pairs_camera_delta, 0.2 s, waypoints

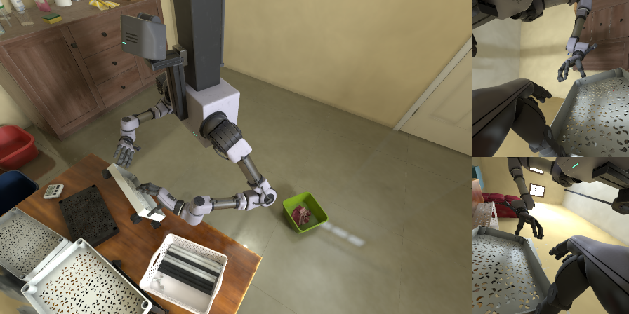R -548 43 1030, -25 88 -41, 72 -12 -69, 96, tips 13 -18 121, 26 106 124, 5 106 125, -16 106 122, -39 101 104. L -387 186 927, -97 24 5, 24 97 7, 96, tips 13 18 120, 26 -105 124, 5 -106 125, -16 -106 122, -40 -102 103. Base. Camera 1426, 8 -64 -76

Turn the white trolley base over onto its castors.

R: position x=+0 y=+16 z=-20 rotation rx=+10.0 ry=+9.6 rz=-7.7 grip=-2 thumb thumb_x=+7 thumb_y=+22 thumb_z=+7 index index_x=+0 index_y=-1 index_z=+0 middle middle_x=+0 middle_y=+0 middle_z=+0 ring ring_x=+0 ring_y=+0 ring_z=+0 little little_x=+0 little_y=+1 little_z=-1 | L: position x=-5 y=+12 z=-17 rotation rx=+11.5 ry=+9.3 rz=-6.4 grip=-2 thumb thumb_x=+7 thumb_y=-22 thumb_z=+7 | base forward=+0 left=+0 turn_left=+0.0
